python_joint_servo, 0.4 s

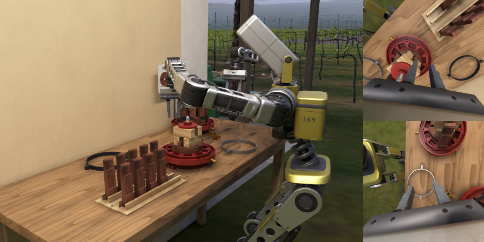R joints 136 68 -104 126 -50 87 150, 300 -195 272, 1 32 -95, 100 0 1, 48. L joints 107 34 -88 89 -76 102 -9, 467 147 239, 0 0 -100, 91 41 0, 30. Torso joints 351. Base. Camera -100 1476 598, 36 -90 -26, -93 -37 -1
right.servo_j([2.370, 1.191, -1.809, 2.201, -0.876, 1.523, 2.625])
right.gripper.move(0.048)
left.servo_j([1.876, 0.593, -1.534, 1.551, -1.318, 1.776, -0.157])
left.gripper.move(0.030)
torso.move(0.351)
base.move(0.000, 0.000, 0.000)

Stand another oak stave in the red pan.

left.servo_j([1.792, 0.785, -1.527, 1.501, -1.434, 1.776, -0.934])
